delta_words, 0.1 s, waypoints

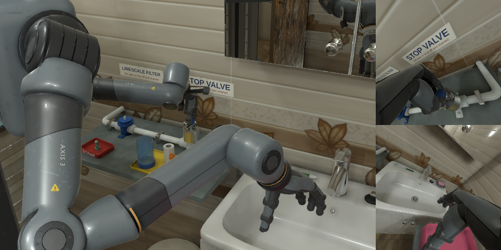R 173 603 715, 0 100 1, 82 0 57, 96, tips 17 -13 122, 29 106 123, 6 107 125, -18 107 121. L -24 694 1318, -1 100 1, -18 1 -98, 15, tips 17 -30 123, 25 -63 124, 6 -61 123, -13 -40 62. Base. Camera 819, -2 48 88, 100 5 0

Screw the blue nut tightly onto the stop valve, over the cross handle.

R right 0 tipnear 1 L right 1 up 1 cw 49 close 14t503477492i499513496m500510496r500499496 B500500500
